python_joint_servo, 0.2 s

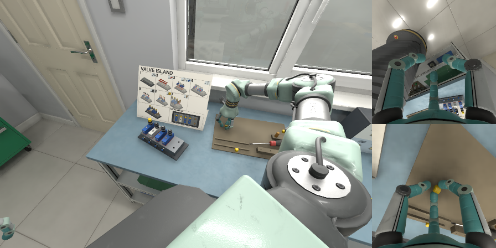R joints 78 77 -103 82 -110 76 -57, 403 -576 793, 0 1 -100, -76 -65 -1, 19, tips 0 -16 147, 16 9 147, -15 9 147. L joints 87 62 -83 126 -128 117 55, 391 289 960, -1 1 -100, 86 51 0, 41, tips 0 28 146, 25 -14 147, -25 -15 147. Torso joints 356. Base. Head -38 46. Camera 89 -50 1392, 55 -43 -72, -61 -79 0
right.servo_j([1.358, 1.347, -1.804, 1.424, -1.919, 1.321, -1.000])
right.gripper.move(0.019)
right.move_thumb(0.000, -0.016, 0.147)
right.move_index(0.016, 0.009, 0.147)
right.move_middle(-0.015, 0.009, 0.147)
left.servo_j([1.518, 1.077, -1.441, 2.192, -2.226, 2.038, 0.968])
left.gripper.move(0.041)
left.move_thumb(0.000, 0.028, 0.146)
left.move_index(0.025, -0.014, 0.147)
left.move_middle(-0.025, -0.015, 0.147)
torso.move(0.356)
base.move(0.000, 0.000, 0.000)
head.move(-0.658, 0.798)

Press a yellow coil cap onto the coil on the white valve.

right.servo_j([1.357, 1.347, -1.804, 1.423, -1.919, 1.321, -1.001])
right.gripper.move(0.000)
right.move_thumb(0.000, -0.011, 0.147)
right.move_index(0.012, 0.006, 0.147)
right.move_middle(-0.010, 0.006, 0.147)
left.gripper.move(0.042)
left.move_middle(-0.026, -0.015, 0.147)
base.move(0.000, 0.000, 0.001)
